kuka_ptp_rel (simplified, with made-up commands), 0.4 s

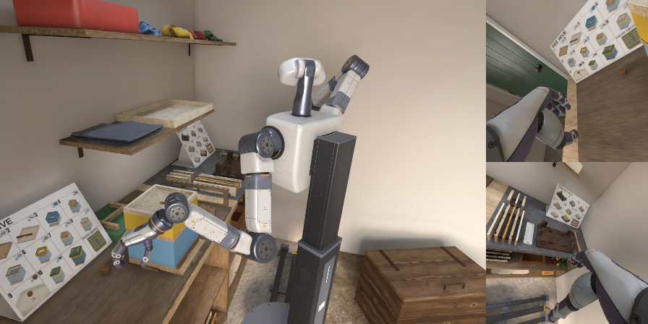R joints 1 140 -38 122 -28 7 155, 412 -470 347, 0 0 -100, 100 0 0, 96, tips 15 -12 123, 21 106 124, 4 106 125, -13 107 122, -28 104 102. L joints -23 13 81 124 31 -81 -12, 144 665 215, -3 22 -97, -63 -76 -16, 43, tips 14 -18 124, 21 -76 126, 4 -76 125, -13 -76 122, -28 -78 109. Torso joints 812. Base. Camera -586 963 835, 65 -67 -36, -70 -71 5

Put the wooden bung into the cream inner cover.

L: PTP_REL {A1 0.39, A2 5.74, A3 -7.62, A4 -8.53, A5 8.02, A6 2.41, A7 -8.65}
L: GRIP(43.2)
